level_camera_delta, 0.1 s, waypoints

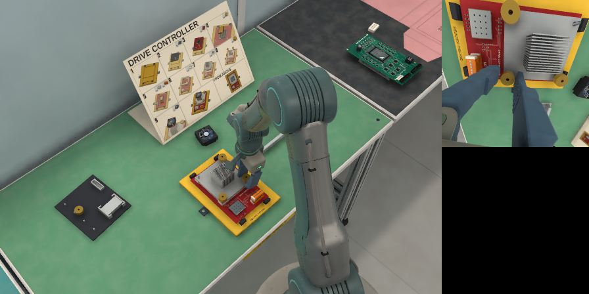R 75 1222 818, -3 100 6, -51 -7 86, 30. Base. Camera 1273, 0 80 60, 100 -1 0

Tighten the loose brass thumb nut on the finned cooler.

R493500489501389501500 B500500500
